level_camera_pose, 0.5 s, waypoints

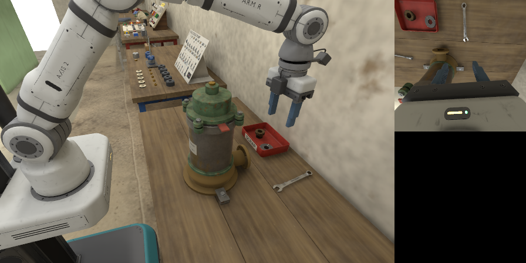R 223 301 494, 0 100 1, 42 1 -91, 59. Base. Camera 582, -1 58 82, 100 2 0
R556575373500600501542501409059 B500500500

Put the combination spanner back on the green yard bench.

R555575373500600501543501409059
